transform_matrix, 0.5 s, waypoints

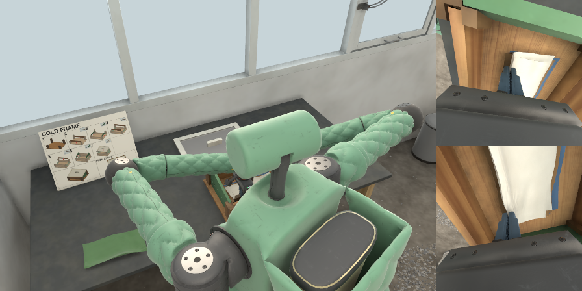R 394 -467 57, 6 -2 -100, 94 -33 6, 3. L 454 -297 57, 6 -3 -100, 94 -33 6, 2. Base. Camera -295 489 1235, 58 -51 -63, -67 -74 -3
right matrix: 0.330 0.942 0.059 0.394 0.944 -0.329 -0.022 -0.467 -0.001 0.063 -0.998 0.057; gripper: 0.003
left matrix: 0.328 0.943 0.059 0.454 0.945 -0.327 -0.025 -0.297 -0.004 0.064 -0.998 0.057; gripper: 0.002
base: 0.000 0.000 0.000

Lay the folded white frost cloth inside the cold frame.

right matrix: 0.330 0.942 0.065 0.389 0.944 -0.329 -0.020 -0.465 0.003 0.068 -0.998 0.051; gripper: 0.006
left matrix: 0.330 0.942 0.064 0.449 0.944 -0.329 -0.027 -0.296 -0.005 0.069 -0.998 0.051; gripper: 0.000
